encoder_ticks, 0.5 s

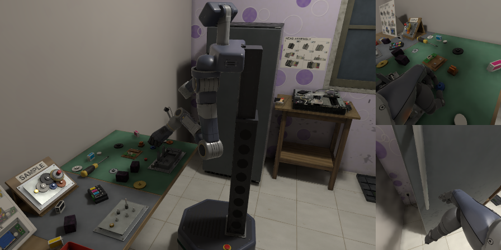R joints 36 50 71 85 -36 -55 31, 180 -765 136, 40 -36 -84, -67 -75 0, 96, tips 15 -12 123, 21 106 124, 4 106 125, -13 107 122, -28 104 102. L joints -65 -13 14 110 -39 -83 111, 376 80 24, 35 -27 -90, -62 -78 0, 7, tips 17 -31 106, 18 -63 108, 6 -43 74, -10 -40 66, -22 -39 60. Torso joints 633. Base. Camera -71 1358 733, 18 -90 -40, -98 -20 1
2457,2615,2854,3013,1643,1425,2398,96,15,-12,123,21,106,124,4,106,125,-13,107,122,-28,104,102,1312,1898,2210,3304,1606,1098,3313,7,17,-31,106,18,-63,108,6,-43,74,-10,-40,66,-22,-39,60,633,0,0,2048

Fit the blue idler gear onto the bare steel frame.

2457,2615,2855,3013,1643,1425,2399,96,15,-12,123,21,106,124,4,106,125,-13,107,122,-28,104,102,1294,1875,2241,3317,1619,1090,3334,7,17,-31,106,17,-63,108,6,-44,74,-10,-40,66,-21,-39,59,633,0,0,2048
